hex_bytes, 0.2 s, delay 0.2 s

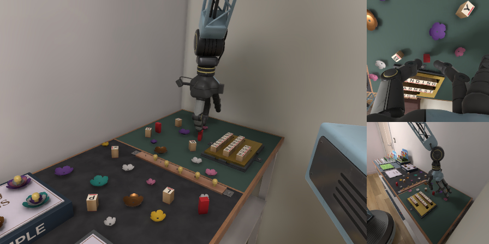R 87 324 809, 2 100 5, 36 -5 93, 27, tips 0 -26 176, 30 125 157, 0 24 178, -30 125 156. Base. Camera 394, 2 37 93, 100 -6 0

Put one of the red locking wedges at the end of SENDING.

7FF7FB851800800800D08800800800800800800800800800800800800800800800
